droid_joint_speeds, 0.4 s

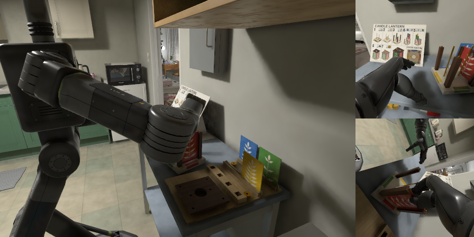R joints 64 47 -79 102 95 -45 -70, 445 -88 163, 37 15 -92, -27 96 5, 0, tips 16 41 125, 24 55 125, 7 53 126, -10 43 56, -22 42 51. L joints -30 19 -10 130 -4 -30 61, 339 155 111, 46 -52 -71, -88 -39 -29, 96, tips 15 12 123, 21 -106 124, 4 -106 125, -13 -107 122, -28 -104 102. Torso joints 396. Base. Camera 94 -794 540, 38 86 -35, 91 -42 -2

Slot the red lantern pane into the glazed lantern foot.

[-0.01, -0.01, -0.01, -0.03, 0.00, -0.01, -0.01, 0.98, -0.001, -0.047, 0.016, 0.005, 0.024, 0.007, 0.003, 0.029, 0.013, 0.000, 0.000, 0.000, 0.000, 0.000, 0.000, 0.00, 0.00, 0.00, 0.00, 0.00, 0.00, 0.00, 0.00, 0.000, 0.000, 0.000, 0.000, 0.000, 0.000, 0.000, 0.000, 0.000, 0.000, 0.000, 0.000, 0.000, 0.000, 0.000, 0.000, 0.000, 0.000, 0.000]
